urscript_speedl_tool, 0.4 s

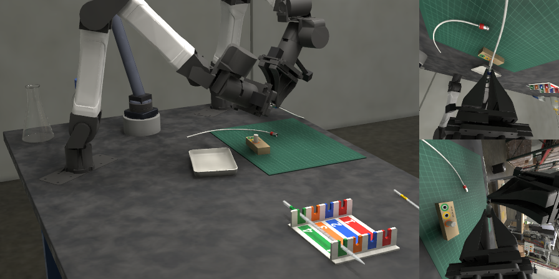R 118 465 1664, 70 44 57, 38 -90 23, 11. L 158 481 1703, -44 81 -38, 68 2 -74, 8. Camera 581, -1 32 95, 100 2 0

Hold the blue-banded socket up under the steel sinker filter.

speedl(in_tool([0.005, -0.002, -0.012, -0.22, -0.19, -2.13]), a=5) # right
rq_move(228) # right
speedl(in_tool([0.000, 0.000, 0.000, 0.00, 0.00, 0.00]), a=5) # left
rq_move(255) # left
